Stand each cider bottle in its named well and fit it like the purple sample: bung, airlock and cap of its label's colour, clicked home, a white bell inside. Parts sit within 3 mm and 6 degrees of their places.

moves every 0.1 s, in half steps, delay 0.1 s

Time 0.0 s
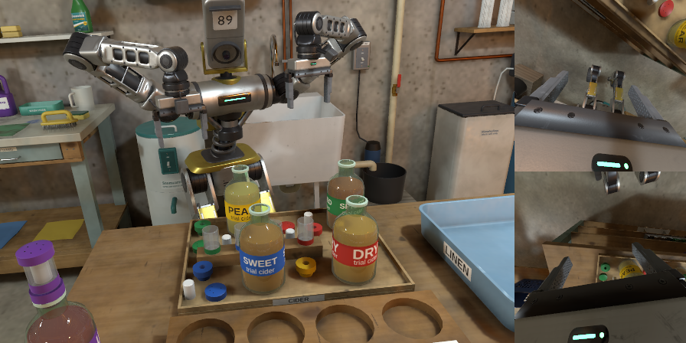C522 R450581505500600500592500540110e383520532 L538566529500600500408500460110e579524587

hold
R500496500 L500496500
R500486500e500486500 L500486500e500486500
R500474500e500472500 L500474500e500472500
R500464500e500462500 L500464500e500462500
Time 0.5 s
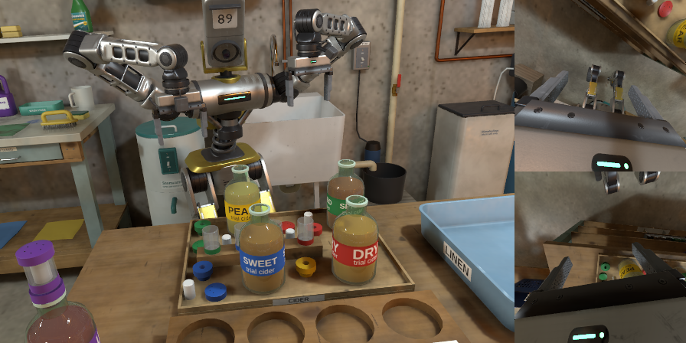C522 R450579505500600500592500540110e383519532 L538563529500600500408500460110e579522587

R500454500e501458502 L500454500e500458500
R500446500e501456502 L500446500e497456499
R500452500e500458500 L500452500e498458501
R500460500e500460500 L500460500e500460500
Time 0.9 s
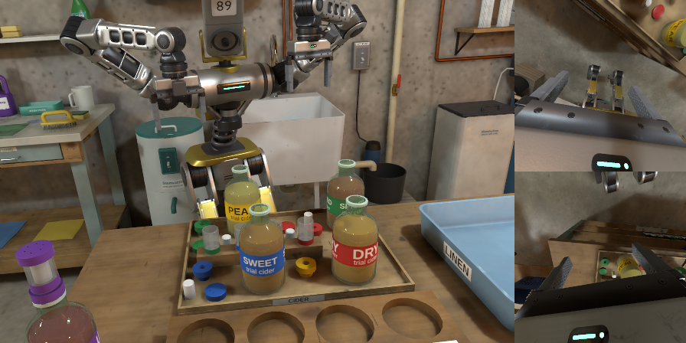C522 R450568505500600500592500540110e383510532 L538553529500600500408500460110e579513587

R500462500e500460500 L500462500e500460500
R500460500e500460500 L500462500e500460500
R500460500e500460500 L500460500e500460500
R500462500e500460500 L500460500e500460500
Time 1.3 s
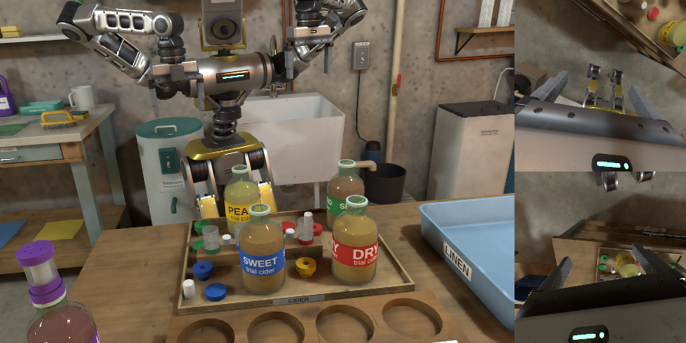C522 R449559505500600500592500540110e383501533 L538544529500600500408500460110e579504587

R500464500e500460500 L500462500e500460500
R500462500e500460500 L500462500e500460500
R500460500e500460500 L500460500e500460500
R500460500e500460500 L500460500e500460500
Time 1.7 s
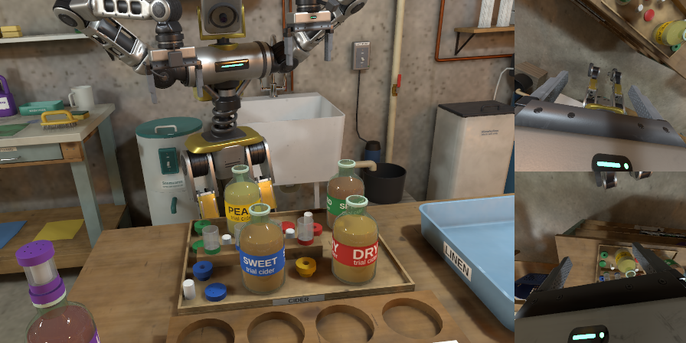C522 R449551505500600500592500540110e383492533 L538535529500600500408500460110e579495587

R500464500e499462498 L500464500e502462499
R500472500e500464496 L500474500e504464500
R500486500e501476497 L500486500e503478501
R500496500
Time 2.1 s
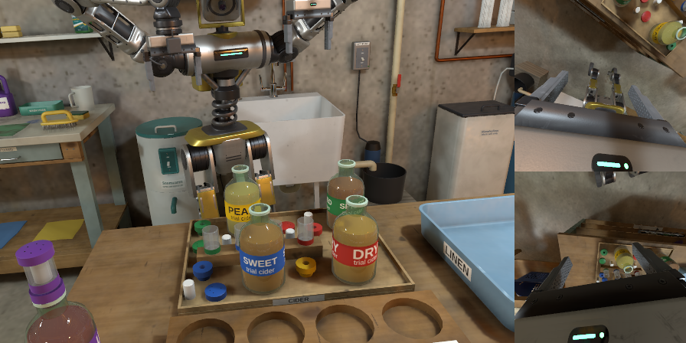C522 R450544505500600500592500540110e383484532 L538528529500600500408500460110e579487587

hold
hold
hold
hold
B501500504
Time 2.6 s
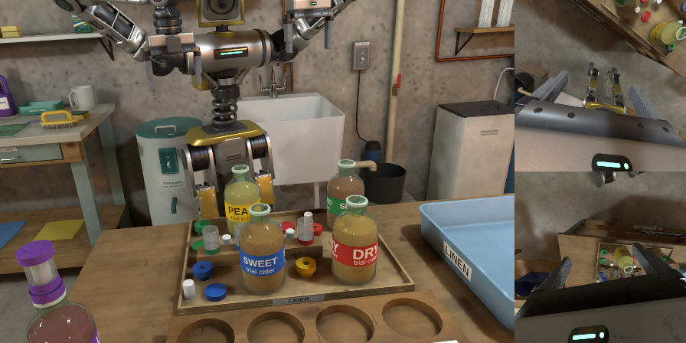C522 R450544505500600500592500540110e383483532 L538528529500600500408500460110e579486587

B504500516
B509500532
R504500498 B513501546
L504502500 B517501558
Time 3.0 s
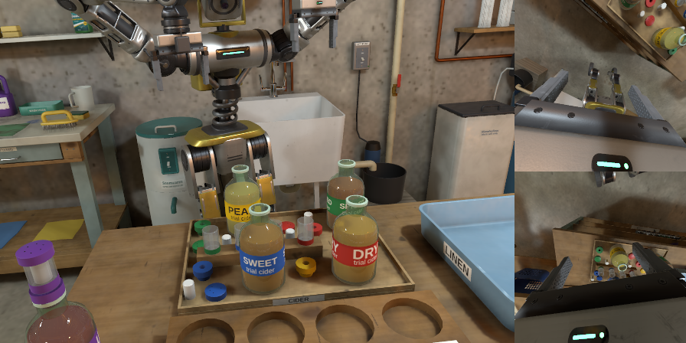C522 R457544502500600500589500546110e387483526 L544528531500600500411500454110e581486590

B519501565
R502500499 B519501567
B518501565
B516501558
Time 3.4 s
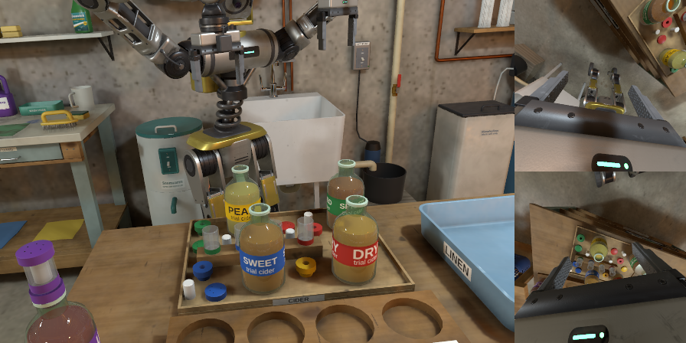C522 R482544494500600500578500563110e408482505 L561528540500600500422500437110e585486605

B513501547
B509500533
L497498499 B504500517
R496500500 B505500507
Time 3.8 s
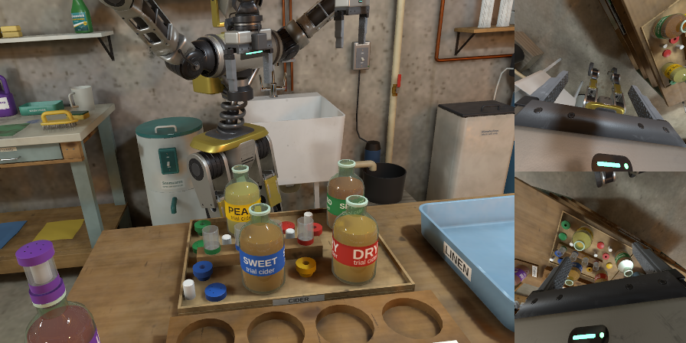C522 R499544491500600500569500572110e426482491 L572528548500600500431500428110e586486617

L497498499 B516500508
B532501517
R507502495 B545501525
R507502497 L507504497 B553501529
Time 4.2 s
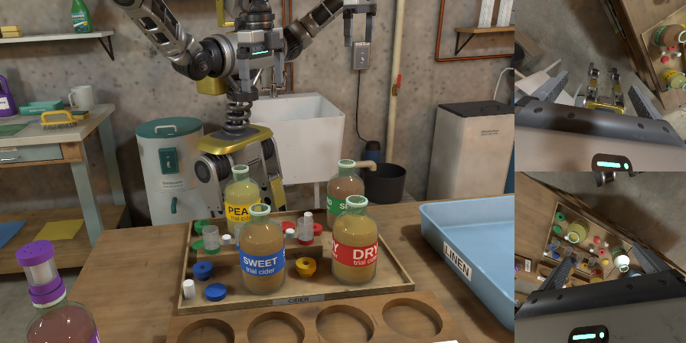C522 R509544486500600500566500575110e434483485 L579528545500600500434500425110e591486615

B555501530
B550501528
B541501523
B527501516
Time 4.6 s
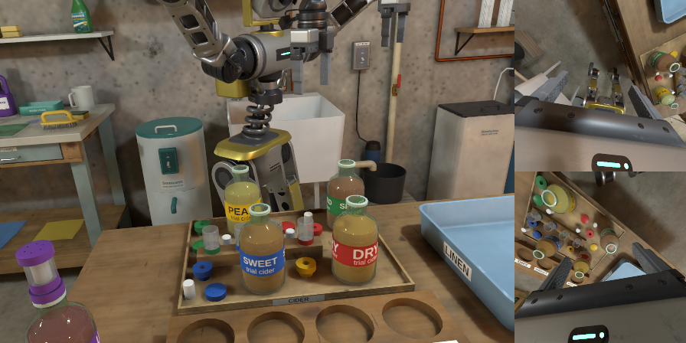C522 R536544473500600500559500580110e462483465 L601528538500600500441500420110e605486610

R495498502 B511501507
hold
hold
hold
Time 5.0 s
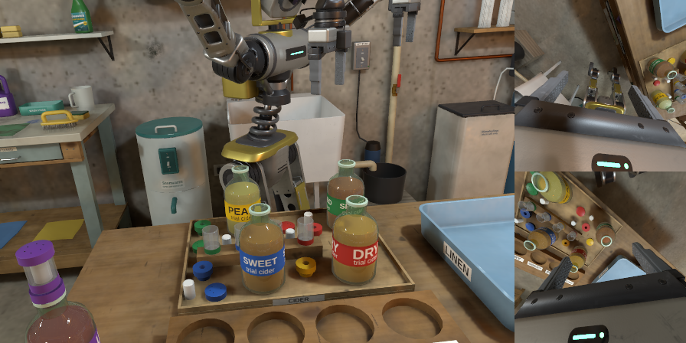C522 R541544472500600500558500582110e471483460 L605528538500600500442500418110e610486608

hold
hold
hold
hold
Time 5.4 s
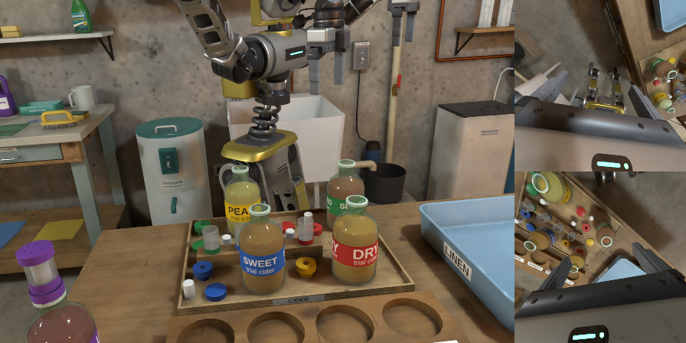C522 R541544472500600500558500582110e470483460 L605528538500600500442500418110e610486609

R499500498500502500500
R499498494499506498500
R496496486499510498500
R493494479500516496500
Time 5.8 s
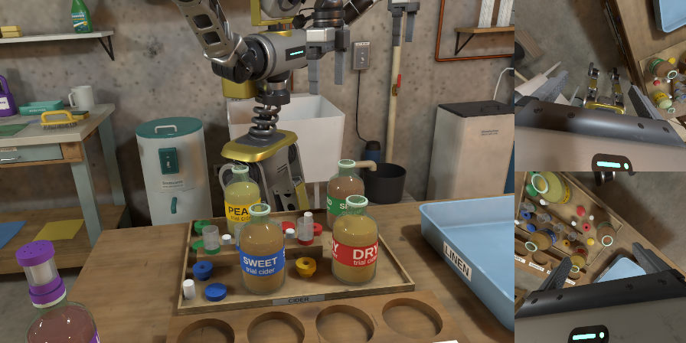C522 R541543471501600500560500580110e470483460 L605528538500600500442500418110e610486609

R492492473499522494500e476504506
R489490465499528492500e472502510
R485490461499532492500e466508508
R481490456500536491500e463514505
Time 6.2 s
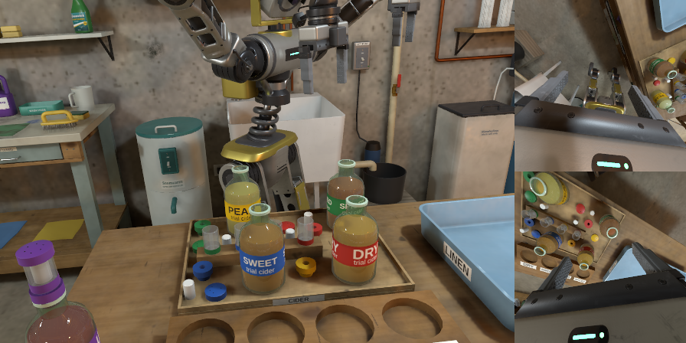C522 R539542464506600499574496567110e465484461 L605528538500600500442500418110e610486609

R478490451501542488500e459518505
R475492448503546488500e455520507
R470494447505548487500e455526507
R468498446507552486500e454532505
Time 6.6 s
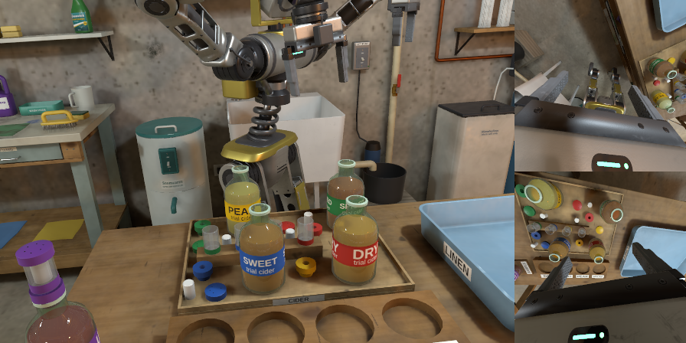C522 R534540453514599498591488540110e456488462 L605528538500600500442500418110e610486609

R467502445509554485500e456536504
R468508446511554484500e458540503
R469514448515554485500
R470520452518554486500e466550497
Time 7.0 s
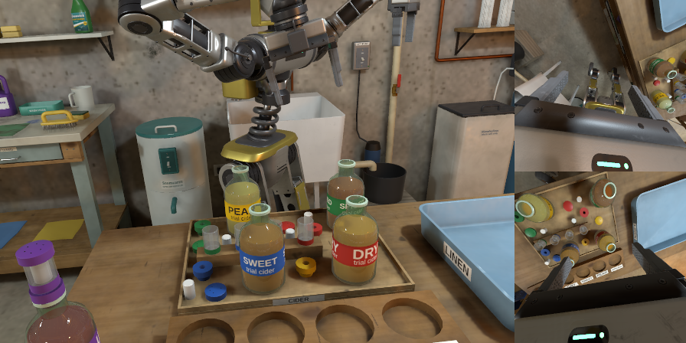C522 R527541441525597498597475498110e446496463 L605528538500600500442500418110e610486609

R474528455520552485500e472554495
R481534460520550487500e477556493
R488538464524550490500e486556489
R497542469525548491500e494556485
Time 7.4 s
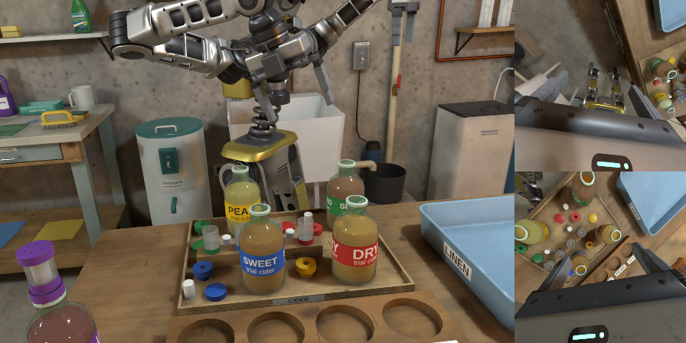C522 R522547431536593501584468457110e439509462 L605528538500600500442500418110e610486609

R506544473525544493500e501556482
R513546479524540494500e507550482
R521546484524538496500e515548478
R527542488523534499500e520542476
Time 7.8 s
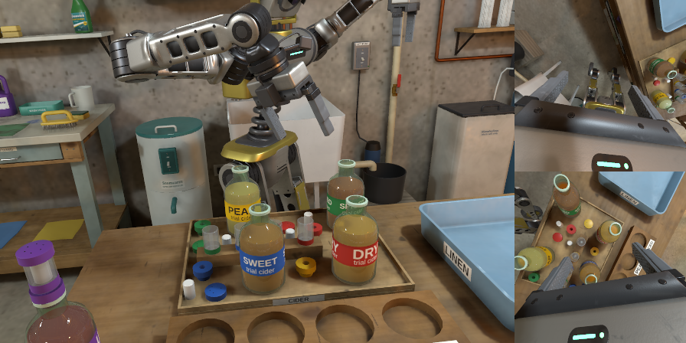C522 R524557426542590506563476426110e439521458 L605528538500600500442500418110e610486609

R533540490520532502500e526536474
R536536493519530503500e530528474
R539532494518528505500
R539528494514524507500
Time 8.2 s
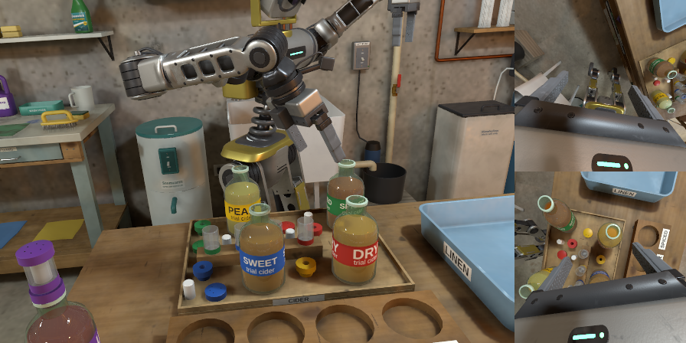C522 R532566424543590511543490410110e445529453 L605528538500600500442500418110e610486609

R537524495510522509500e534508478 Le501500502
R535518496508522508500e533500481
R538514492506524508500e538494481
R534512494504522509500e534490483 Le501496502
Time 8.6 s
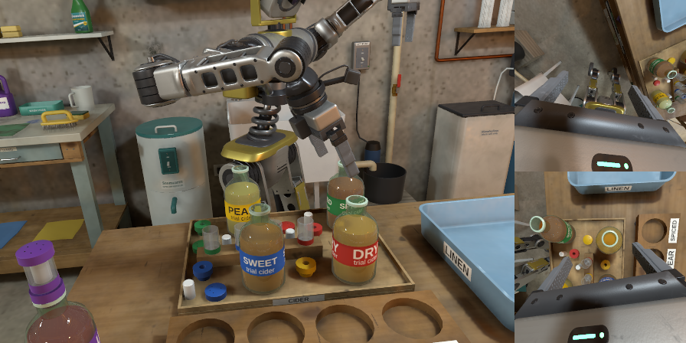C522 R540570423539591511527500404110e453532448 L605528538500600500442500418110e610486609

R525508493502520510500e529488487 Le498500501
R520502491500516509500e528492490
R518502490499514507500e525486493
R516500491499514507500
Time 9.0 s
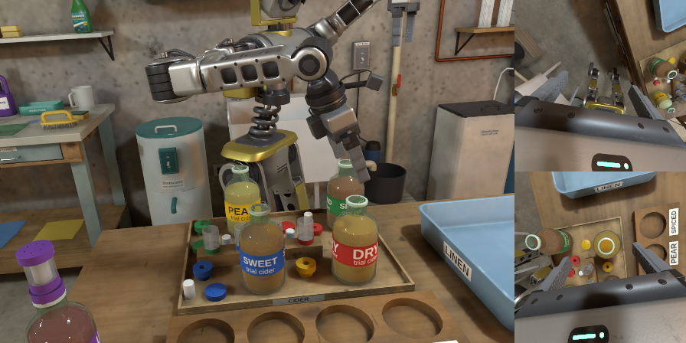C522 R545572421534594507513502401110e460529445 L605528538500600500442500418110e610486609

R512498493498514505500
R508498492498510505500
R508498492497508503500e508490499
R506498493496506502500e508484499
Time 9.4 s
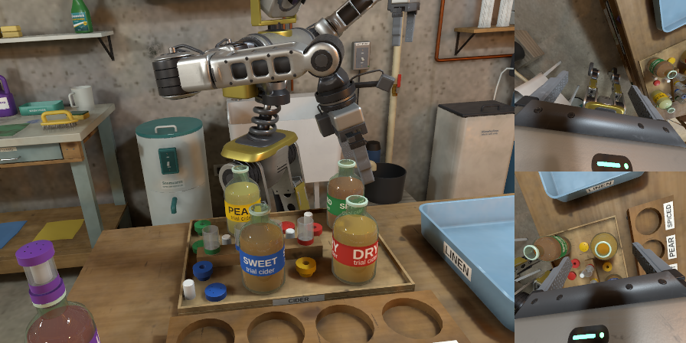C522 R548571419530595502504501400110e464527444 L605528538500600500442500418110e610486609

Re502494499
R500498500500502500500
hold
hold
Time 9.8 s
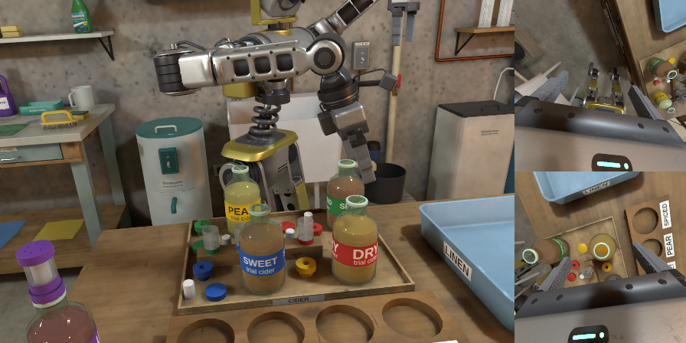C522 R548571418530595500501500400110e465526443 L605528538500600500442500418110e610485609

hold
R500526500501498502460
R499552503501498502460
R497570503500500500477
R496572502
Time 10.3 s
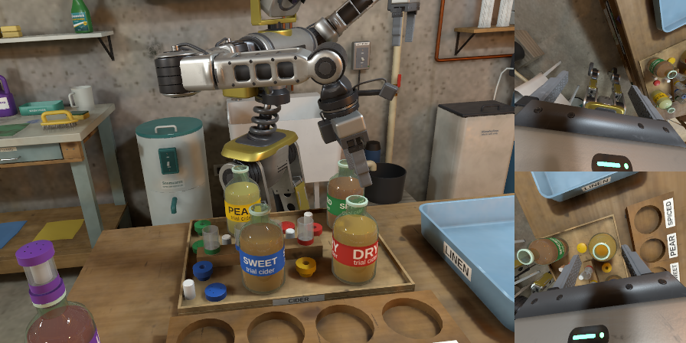C522 R548577419529596501502500400070e465527443 L605528538500600500442500418110e610485609

R498564501
R498548501
R500528500
R500512500
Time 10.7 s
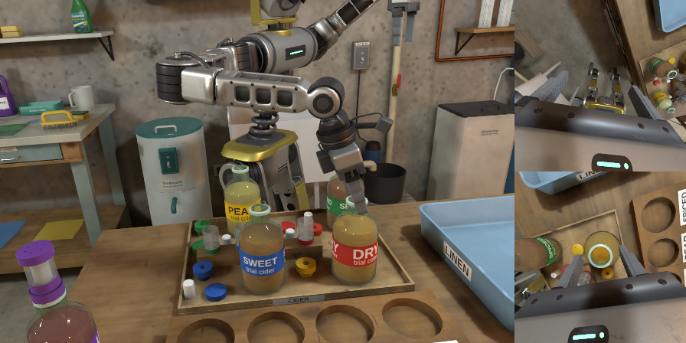C522 R548590419529596501502500400066e464530443 L605528538500600500442500418110e610485609

hold
hold
R500500500500500500460
hold
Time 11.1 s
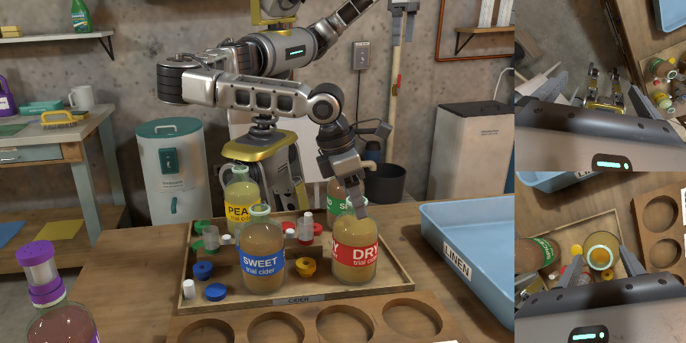C522 R548592419529596501502500400066e464530443 L605528538500600500442500418110e610485609

hold
hold
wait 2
R501480497
R498460490
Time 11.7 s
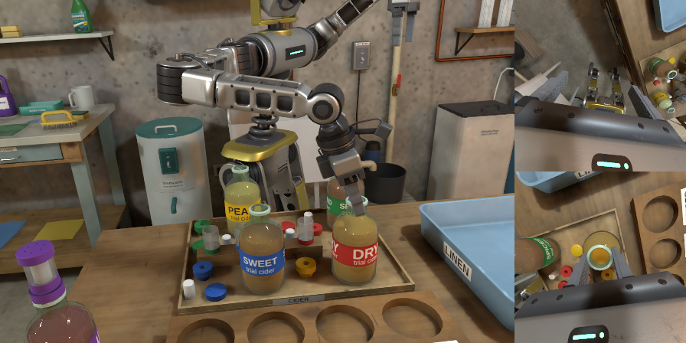C522 R548592419529596501502500400040e464530443 L605528538500600500442500418110e610485609

R486442469499508498500
R469436450497516499500
R454446439497524499500
R449460437498532496500
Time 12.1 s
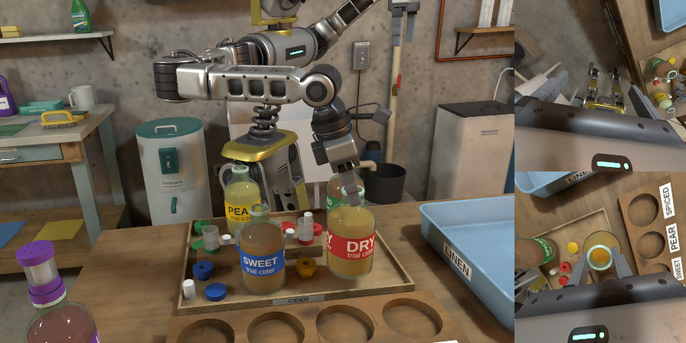C522 R543582411528596498494500400040e463529444 L605528538500600500442500418110e610485609

R444474442499536498500
R444476446500538500500
R443478451499538498500
R442480453497536499500
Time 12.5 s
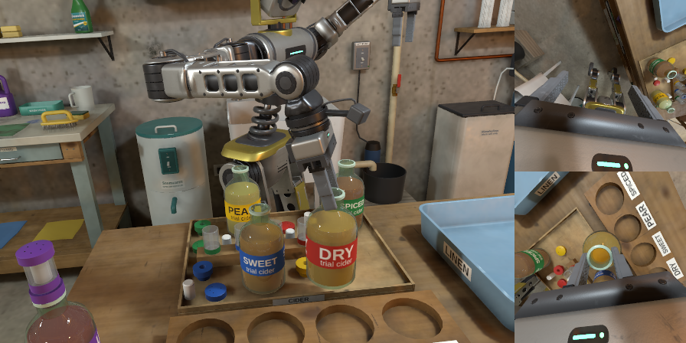C522 R531577398527596491466500406040e458529446 L605528538500600500442500418110e610485609

R439484455498536501500
R440484457500536500500
R438486457499536498500
R434486459499536498500
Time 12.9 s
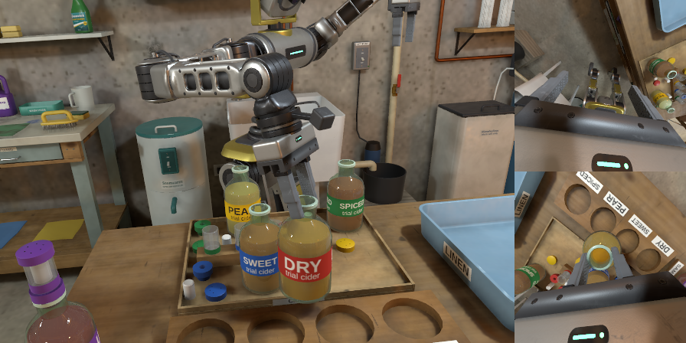C522 R517575387523596483441500419040e454529447 L605528537500600500442500418110e610485609

R433488462498536501500
R432488464498536501500
R433488466499536498500
R429490468499538498500
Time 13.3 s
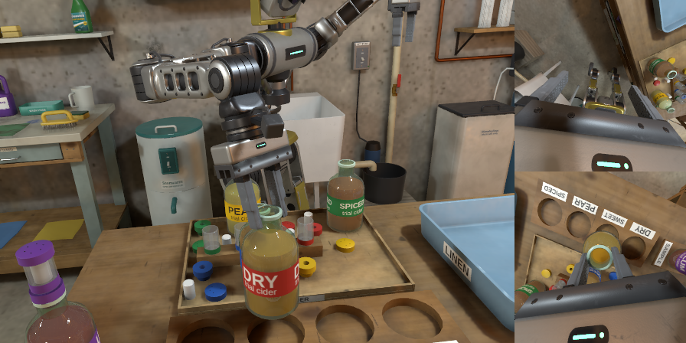C522 R502574378517596477421500438040e451530449 L605528537500600500442500418110e610485609

R424492470498536501500
R421494474498534501500
R422496477500526500500
R427500484500518500500
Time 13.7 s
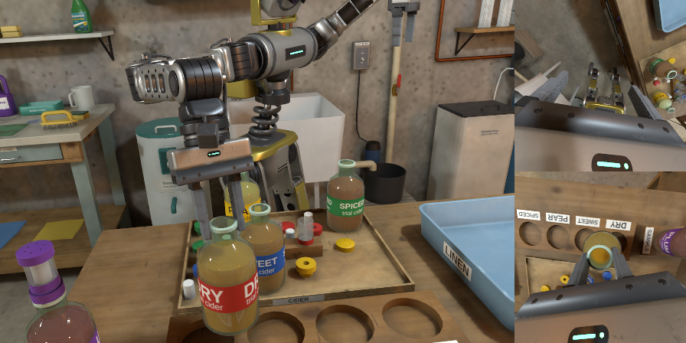C522 R486574371511596473408500462040e449530450 L605528537500600500442500418110e610485609

R449510494
R473516503
R489514505500500500500
R497508503
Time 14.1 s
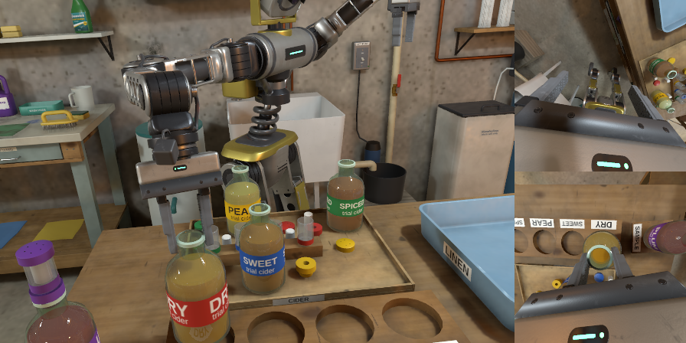C522 R476578369509596472406500467040e446531452 L605528537500600500442500418110e610485609

R502502504
hold
R501494502
R501492502
hold
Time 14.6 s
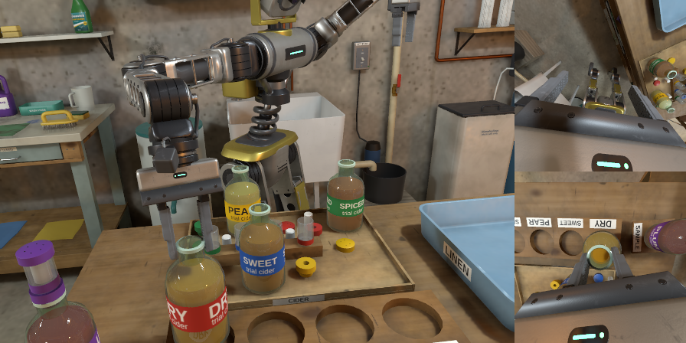C522 R476580369509596473406500467040e446531452 L605528538500600500442500418110e610485609

hold
R501492502497500499500
hold
R502496504
R504498505499500498500
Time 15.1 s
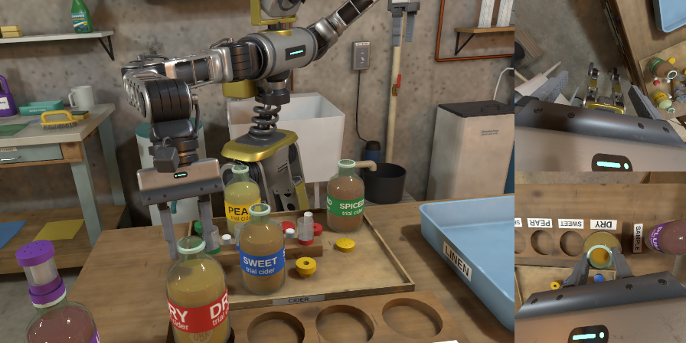C522 R476580369509595472406500467040e445531452 L605528537500600500442500418110e610485609

R503500503
R501502502
R501504502
R501508502
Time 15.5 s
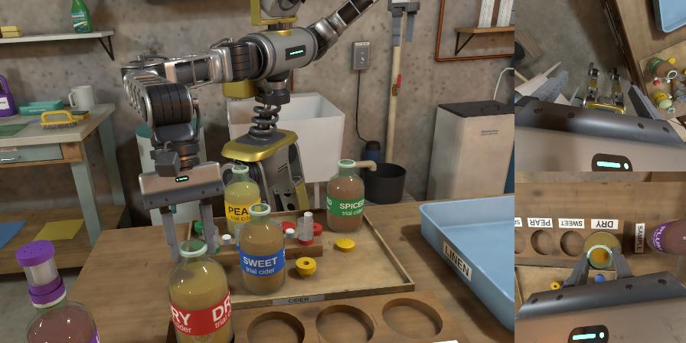C522 R476582369510595472406500467040e445531453 L605528537500600500442500418110e610485609

R501512502
R499514503
R499510503
R499506503
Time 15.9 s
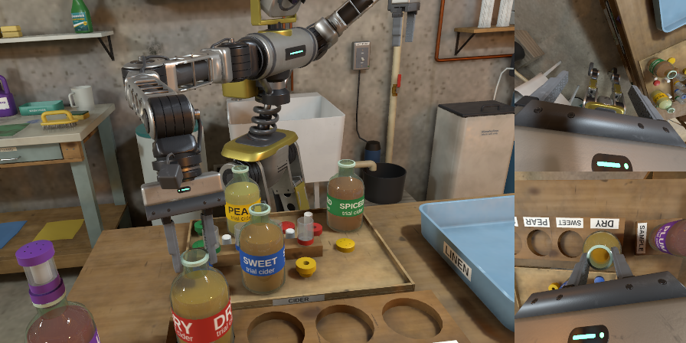C522 R476587369510595472406500467040e445531453 L605528537500600500442500418110e610485609

hold
hold
hold
R501494502500500500500
hold
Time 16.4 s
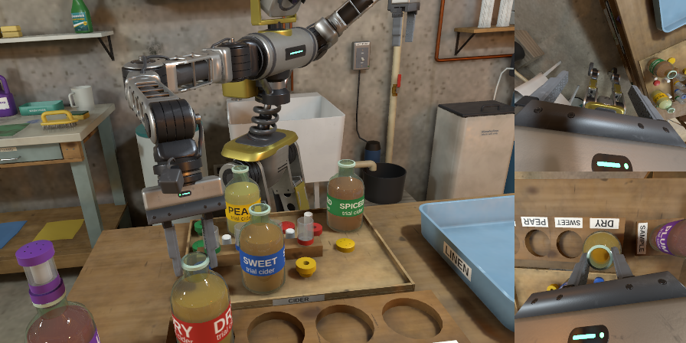C522 R476588369510595471406500467040e445531453 L605528538500600500442500418110e610485609

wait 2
R499492503
hold
R501492502
hold
R501492502498500501524
R501498502
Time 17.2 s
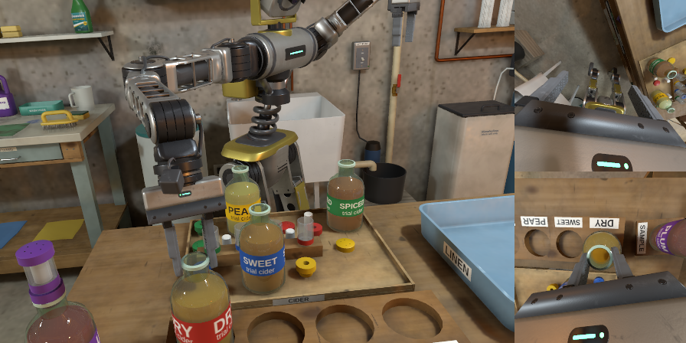C522 R476588369510595472406500467041e445531452 L605528538500600500442500418110e610485609

R499502503500500500500
hold
hold
R499490503502500499500
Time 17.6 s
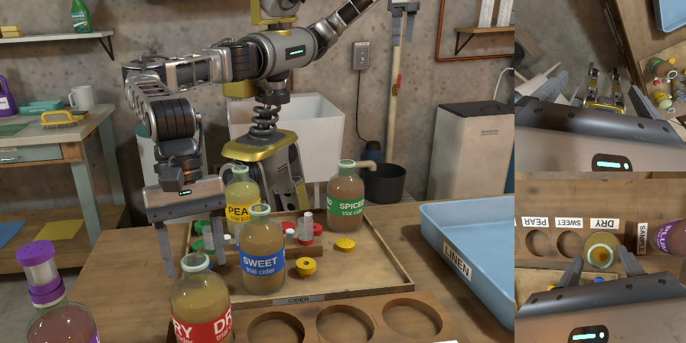C522 R477587369510595471406500467064e445531453 L605528538500600500442500418110e610485609

R501472506
R510458522503504501503
R523454547503506501500
R535460570504508500500
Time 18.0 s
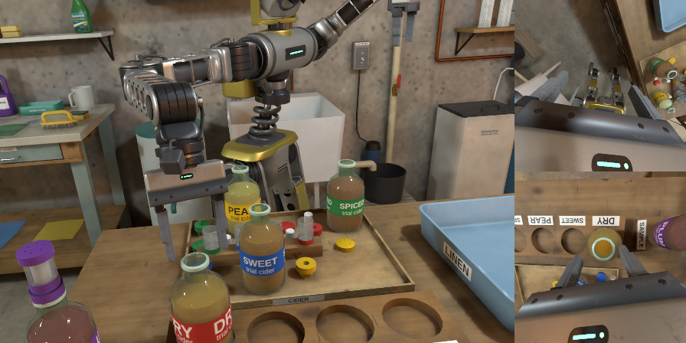C522 R478581373510596472405500469067e444531453 L605528538500600500442500418110e610485609

R544474586505510502500
R550488594508512503500
R551498598508514503500
R551506598507514501500e485504511
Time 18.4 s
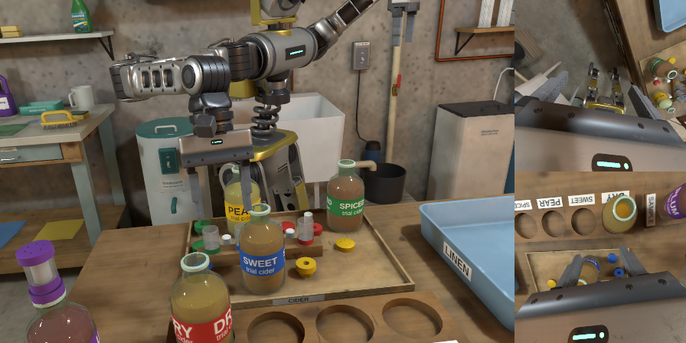C522 R488576392506597475403500477067e437531459 L605528538500600500442500418110e610485609

R551512598509512500500e490506507
R544516586506508499500e495502504
R535520565504506500500e496498502
R523524542e499500498
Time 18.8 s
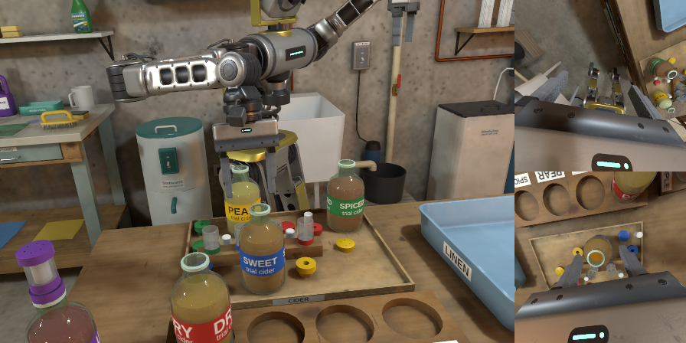C522 R498578412503598478401500484067e435531461 L605528538500600500442500418110e610486609

R511524521
R503518507
R501510502
hold
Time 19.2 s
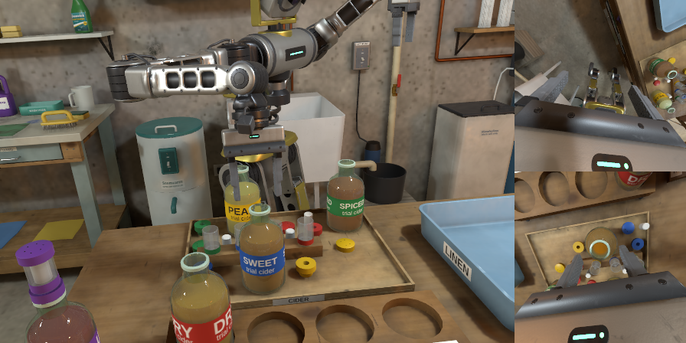C522 R500582416503598479401500485067e435531461 L605528538500600500442500418110e610486609

hold
R501504497
R502520495
R504538494
